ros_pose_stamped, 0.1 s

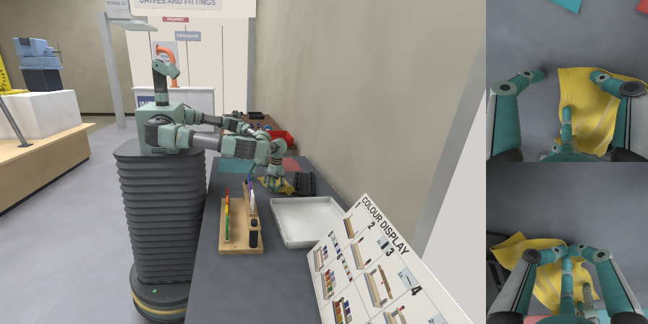R 584 -95 19, 0 1 -100, -80 61 1, 2, tips 0 -7 144, 7 5 144, -9 6 143. L 538 58 15, 0 0 -100, 68 73 0, 80, tips 0 48 146, 42 -24 146, -41 -24 146. Base. Camera 314 -1198 617, 8 93 -37, 100 -8 1
right_pose: {position: {x: 0.5839, y: -0.0953, z: 0.0192}, orientation: {x: -0.444, y: 0.896, z: 0.003, w: 0.000}}
right_gripper: {position: 0.0021}
right_thumb: {thumb_x: 0.0000, thumb_y: -0.0074, thumb_z: 0.1445}
right_index: {index_x: 0.0070, index_y: 0.0053, index_z: 0.1438}
right_middle: {middle_x: -0.0094, middle_y: 0.0058, middle_z: 0.1430}
left_pose: {position: {x: 0.5375, y: 0.0577, z: 0.0148}, orientation: {x: 0.365, y: 0.931, z: 0.000, w: 0.003}}
left_gripper: {position: 0.0796}
left_thumb: {thumb_x: 0.0000, thumb_y: 0.0479, thumb_z: 0.1463}
left_index: {index_x: 0.0418, index_y: -0.0239, index_z: 0.1463}
left_middle: {middle_x: -0.0409, middle_y: -0.0239, middle_z: 0.1460}
base: {forward: 0.0000, left: 0.0000, turn_left: 0.000}

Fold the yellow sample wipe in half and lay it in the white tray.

right_pose: {position: {x: 0.5843, y: -0.0954, z: 0.0190}, orientation: {x: -0.444, y: 0.896, z: 0.003, w: 0.000}}
right_gripper: {position: 0.0023}
right_thumb: {thumb_x: 0.0000, thumb_y: 0.0066, thumb_z: 0.1356}
right_index: {index_x: -0.0109, index_y: -0.0063, index_z: 0.1307}
right_middle: {middle_x: 0.0063, middle_y: -0.0040, middle_z: 0.1321}
left_pose: {position: {x: 0.5367, y: 0.0587, z: 0.0113}, orientation: {x: 0.366, y: 0.931, z: 0.002, w: 0.001}}
left_gripper: {position: 0.0805}
left_thumb: {thumb_x: 0.0000, thumb_y: 0.0479, thumb_z: 0.1459}
left_index: {index_x: 0.0413, index_y: -0.0239, index_z: 0.1462}
left_middle: {middle_x: -0.0415, middle_y: -0.0236, middle_z: 0.1464}
base: {forward: 0.0002, left: 0.0000, turn_left: 0.000}
